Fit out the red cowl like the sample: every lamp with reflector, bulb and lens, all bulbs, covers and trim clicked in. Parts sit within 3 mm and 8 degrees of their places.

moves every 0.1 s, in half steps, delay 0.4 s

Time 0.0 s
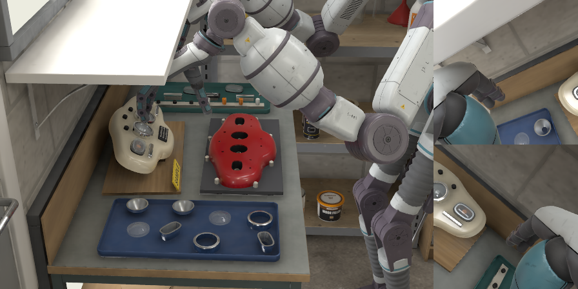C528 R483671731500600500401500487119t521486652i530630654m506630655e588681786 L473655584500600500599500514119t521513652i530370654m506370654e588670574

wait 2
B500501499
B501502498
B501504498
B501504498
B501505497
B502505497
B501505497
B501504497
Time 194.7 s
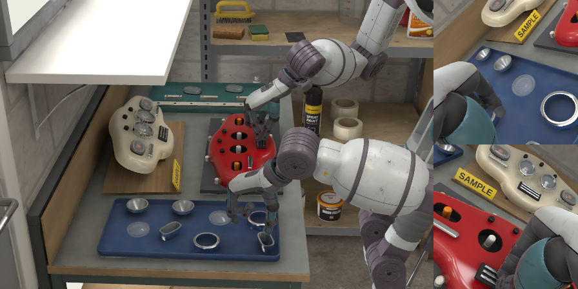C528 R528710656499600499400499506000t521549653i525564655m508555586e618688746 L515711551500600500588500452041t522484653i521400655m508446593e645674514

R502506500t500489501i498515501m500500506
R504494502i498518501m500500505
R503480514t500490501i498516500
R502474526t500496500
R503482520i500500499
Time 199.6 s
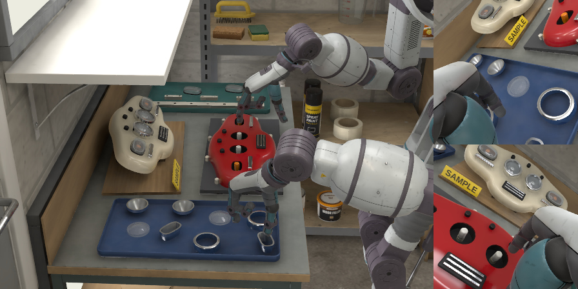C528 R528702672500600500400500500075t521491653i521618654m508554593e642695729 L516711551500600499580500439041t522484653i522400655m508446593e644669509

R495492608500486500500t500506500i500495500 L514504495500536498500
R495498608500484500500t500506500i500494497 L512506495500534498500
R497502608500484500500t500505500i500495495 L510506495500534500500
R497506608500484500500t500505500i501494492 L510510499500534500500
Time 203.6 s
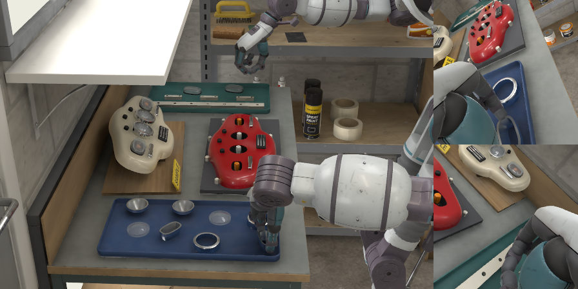C528 R525699745500600500407500464000t524549633i528564635m508554590e658655784 L524719549499600501522501402032t522479653i522407654m509446588e634658496

L500488500m500500496
L500494500
Ri500499500 Lm500499498
hold
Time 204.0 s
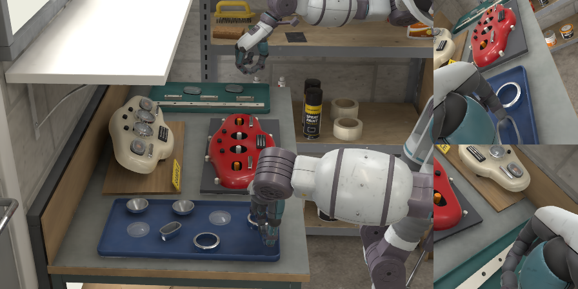C528 R525699745500600500407500464000t524548633i528564635m509554586e658655784 L524714549499600501522501402032t522479653i522407654m509446583e633656495

hold
L500480504
L499460514500502500500
L495440538500504500500
L494438566500506500500e468504500
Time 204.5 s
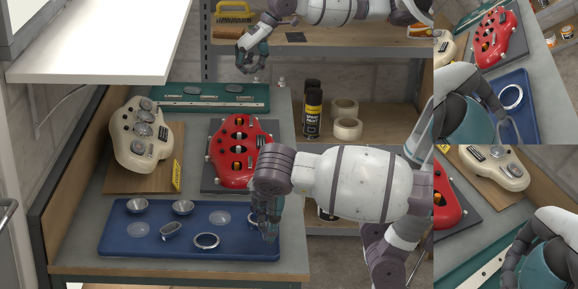C528 R525699745500600500407500464000t524548633i528565635m509554586e658655784 L523712549499600501522501402032t522479653i522407654m509445579e633656494

L492456590500506500500e455518513
L491482608500508500500e448532525
L490494614500508500500e444540534
L490498616502506500500e445546544
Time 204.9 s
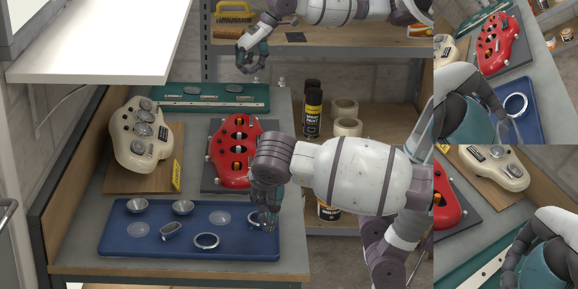C528 R525698745500600500407500464000t524548633i528565635m509554586e658655784 L523705552499600501521501402032t522479653i522407654m509445579e631654493

L492500616502506500500e445550550
L492500614502506500500e444550556
Ri500498499 L492500614500506500500e444550562
L490496616502506502500e441548566
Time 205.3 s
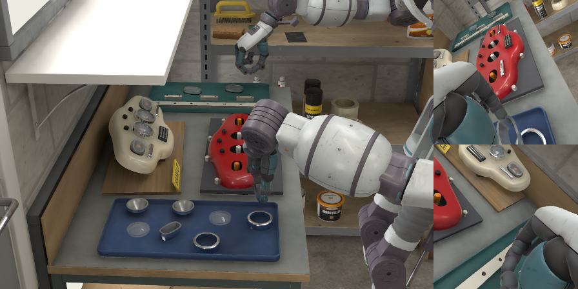C528 R525699745500600501407500464000t524548633i528565635m509554586e658655784 L521699576499600500515500401032t521479653i522407654m509445579e618662500

L492500616502506500500e443546570
L492502614502506500500e445544577
L490498614500506502500e445540581
L492500614500506500500e446536583
